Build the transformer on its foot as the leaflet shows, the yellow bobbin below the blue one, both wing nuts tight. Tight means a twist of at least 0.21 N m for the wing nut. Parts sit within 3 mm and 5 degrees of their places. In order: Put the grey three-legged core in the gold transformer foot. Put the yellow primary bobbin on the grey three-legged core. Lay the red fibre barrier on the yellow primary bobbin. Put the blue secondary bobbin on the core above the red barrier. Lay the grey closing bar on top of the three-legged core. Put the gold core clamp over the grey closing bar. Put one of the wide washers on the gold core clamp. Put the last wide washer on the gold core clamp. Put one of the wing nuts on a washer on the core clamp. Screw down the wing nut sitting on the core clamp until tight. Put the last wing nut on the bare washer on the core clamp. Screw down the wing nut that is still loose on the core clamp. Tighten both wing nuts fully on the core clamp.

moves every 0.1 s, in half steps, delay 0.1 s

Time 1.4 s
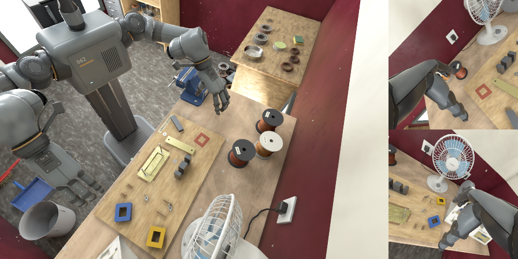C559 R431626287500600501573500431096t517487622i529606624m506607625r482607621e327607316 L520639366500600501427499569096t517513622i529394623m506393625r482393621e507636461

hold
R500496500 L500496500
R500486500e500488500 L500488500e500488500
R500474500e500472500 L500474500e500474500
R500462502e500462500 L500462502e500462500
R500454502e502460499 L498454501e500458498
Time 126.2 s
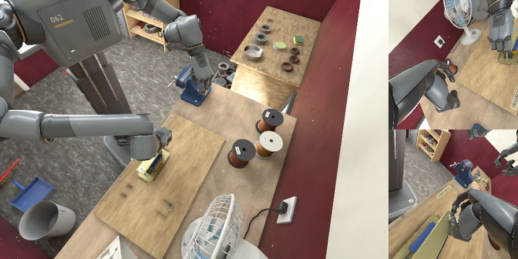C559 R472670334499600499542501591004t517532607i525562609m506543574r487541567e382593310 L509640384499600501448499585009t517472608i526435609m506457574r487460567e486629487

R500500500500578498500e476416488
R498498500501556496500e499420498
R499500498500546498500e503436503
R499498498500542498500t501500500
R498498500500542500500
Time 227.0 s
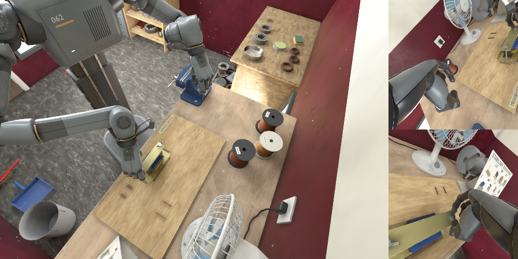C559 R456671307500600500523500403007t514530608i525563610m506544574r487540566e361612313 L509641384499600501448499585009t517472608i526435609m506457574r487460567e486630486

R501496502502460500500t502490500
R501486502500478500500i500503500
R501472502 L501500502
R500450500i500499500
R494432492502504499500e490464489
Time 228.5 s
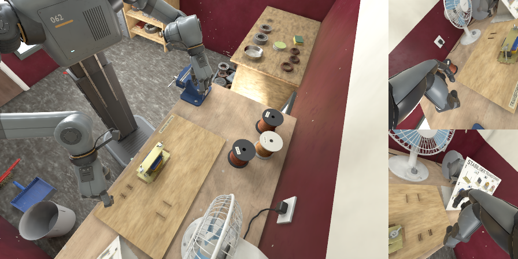C559 R438651285501600501520501402031t517513610i527579610m506544575r487540567e341593310 L509640384499600501448499585009t517472608i526435609m506457574r487460567e486630486

hold
hold
hold
hold
hold
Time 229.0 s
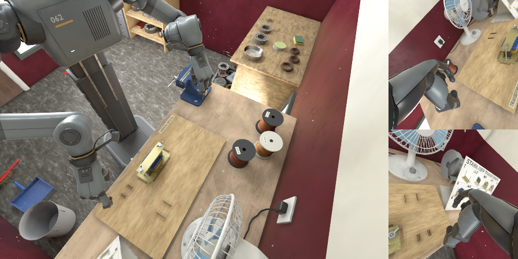C559 R438651284500600500520500402031t517513610i527579610m506544575r487540567e341593310 L509640384499600501448499585009t517472608i526435609m506457574r487460567e486630486

hold
hold
hold
hold
hold
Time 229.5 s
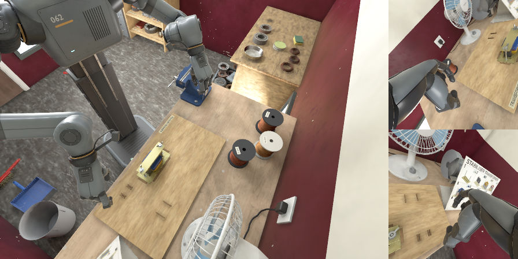C559 R438651284500600500520500402031t517513610i527579610m506544575r487540567e341593310 L509640384499600501448499585009t517472608i526435609m506457574r487460567e486630486

done
